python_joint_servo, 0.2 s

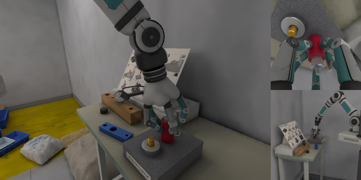R joints 4 35 104 0 26 -14, 658 -41 111, 26 -2 -96, 95 19 26, 41, tips 0 -28 146, 26 -8 147, 17 23 146, -17 23 146, -26 -8 147. Torso joints 719. Camera 470 -358 342, 26 91 -32, 96 -29 -2
arm.servo_j([0.070, 0.613, 1.808, -0.001, 0.451, -0.253])
arm.gripper.move(0.041)
arm.move_thumb(0.000, -0.028, 0.146)
arm.move_index(0.026, -0.008, 0.147)
arm.move_middle(0.017, 0.023, 0.146)
arm.move_ring(-0.017, 0.023, 0.146)
arm.move_little(-0.026, -0.008, 0.147)
torso.move(0.719)

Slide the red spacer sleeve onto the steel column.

arm.gripper.move(0.054)
arm.move_thumb(0.000, -0.034, 0.146)
arm.move_index(0.033, -0.011, 0.146)
arm.move_middle(0.021, 0.029, 0.146)
arm.move_ring(-0.020, 0.028, 0.146)
arm.move_little(-0.033, -0.011, 0.147)
